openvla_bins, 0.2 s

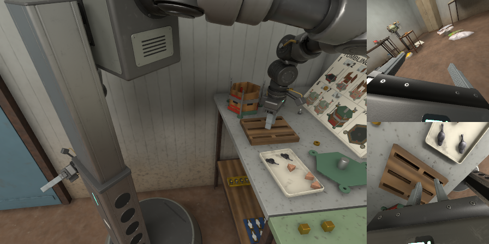R 340 5 812, 5 82 57, -63 47 -62, 32. L -557 267 846, -68 55 -49, -46 20 86, 110. Base. Camera 1422, -5 -82 -57

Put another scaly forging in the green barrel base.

140 158 105 129 150 143 73 128 128 128 128 128 128 255 128 128 128
